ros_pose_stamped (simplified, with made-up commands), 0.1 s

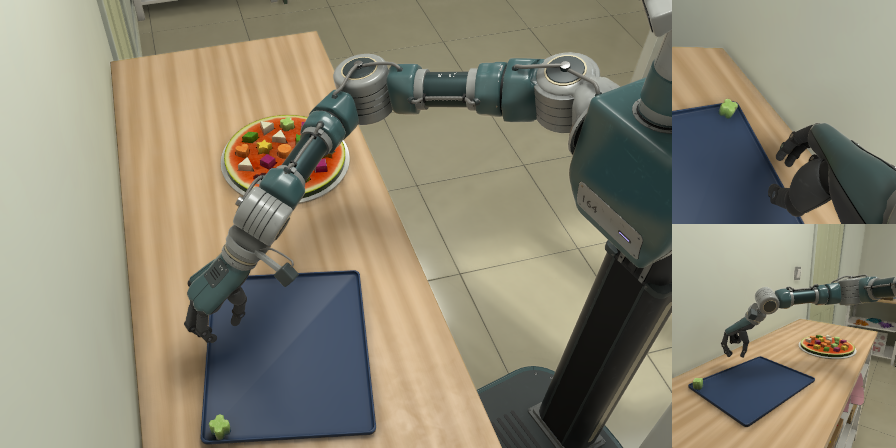R 666 -216 81, 0 0 -100, 99 10 0, 31, tips 15 24 124, 24 70 125, 6 70 125, -10 41 66, -22 39 60. Base. Camera 803 465 1067, -31 -60 -74, -89 46 0
pose: {position: {x: 0.6660, y: -0.2163, z: 0.0807}, orientation: {x: -0.670, y: -0.743, z: -0.001, w: 0.001}}
gripper: {position: 0.0313}
thumb: {thumb_x: 0.0151, thumb_y: 0.0237, thumb_z: 0.1243}
index: {index_x: 0.0239, index_y: 0.0699, index_z: 0.1248}
middle: {middle_x: 0.0057, middle_y: 0.0700, middle_z: 0.1247}
ring: {ring_x: -0.0100, ring_y: 0.0407, ring_z: 0.0657}
little: {little_x: -0.0216, little_y: 0.0390, little_z: 0.0597}
base: {forward: 0.0000, left: 0.0000, turn_left: 0.000}

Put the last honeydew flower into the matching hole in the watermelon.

pose: {position: {x: 0.6909, y: -0.1653, z: 0.0798}, orientation: {x: -0.640, y: -0.768, z: -0.001, w: 0.001}}
gripper: {position: 0.0312}
thumb: {thumb_x: 0.0154, thumb_y: 0.0238, thumb_z: 0.1243}
index: {index_x: 0.0238, index_y: 0.0694, index_z: 0.1248}
middle: {middle_x: 0.0057, middle_y: 0.0701, middle_z: 0.1247}
ring: {ring_x: -0.0100, ring_y: 0.0407, ring_z: 0.0658}
little: {little_x: -0.0210, little_y: 0.0389, little_z: 0.0594}
